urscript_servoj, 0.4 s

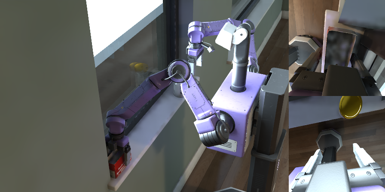R joints 149 61 71 125 87 126 -161, 328 -205 232, 0 0 -100, 0 -100 0, 94. L joints 148 -13 -29 110 44 -56 64, 461 383 47, 0 8 -100, 100 -3 0, 88. Torso joints 584. Camera -305 1462 1240, 41 -73 -55, -89 -46 -5
servoj([2.5957, 1.0627, 1.2350, 2.1848, 1.5107, 2.2077, -2.8116]) # right
rq_move(0) # right
servoj([2.5778, -0.2233, -0.5031, 1.9127, 0.7614, -0.9744, 1.1202]) # left
rq_move(16) # left
set_torso([0.584])

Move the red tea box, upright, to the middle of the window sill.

servoj([2.5961, 1.0637, 1.2350, 2.1857, 1.5106, 2.2081, -2.8117]) # right
servoj([2.5338, -0.2058, -0.4886, 1.9203, 0.7608, -0.9063, 1.0886]) # left
rq_move(33) # left
